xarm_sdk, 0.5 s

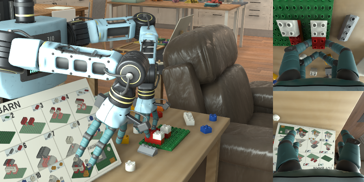R 531 -235 201, -39 -4 -92, 11 -99 0, 112, tips 19 -66 131, 19 66 131, -19 66 131, -19 -66 131. L 394 221 41, 0 2 -100, 8 -100 -2, 25, tips 18 21 130, 19 -20 130, -19 -5 126, -19 6 126. Base. Camera 1071 -958 626, -50 81 -30, 85 52 1
right.set_servo_cartesian([530.5, -235.3, 200.9, -179.7, 23.0, 6.1])
right.set_gripper_position(850)
right.move_thumb(18.6, -65.9, 131.2)
right.move_index(18.6, 65.7, 131.2)
right.move_middle(-18.6, 65.8, 131.2)
right.move_ring(-18.6, -65.7, 131.2)
left.set_servo_cartesian([394.4, 221.5, 40.6, -179.0, -0.3, 4.6])
left.set_gripper_position(190)
left.move_thumb(18.3, 20.8, 130.1)
left.move_index(18.6, -20.4, 130.4)
left.move_middle(-18.6, -4.7, 126.2)
left.move_ring(-18.6, 5.8, 126.4)
base.move(0.0, 0.0, 0.0)

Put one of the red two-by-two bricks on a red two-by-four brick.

right.set_servo_cartesian([530.6, -235.5, 200.8, -179.7, 23.1, 6.1])
right.move_middle(-18.6, 65.7, 131.2)
left.set_servo_cartesian([394.5, 221.1, 38.9, -179.0, 0.0, 4.6])
left.set_gripper_position(326)
left.move_thumb(18.3, 30.5, 131.2)
left.move_index(18.6, -30.0, 130.8)
left.move_middle(-18.6, -22.2, 129.5)
left.move_ring(-18.6, 22.6, 129.6)
base.move(0.1, 0.0, 0.0)
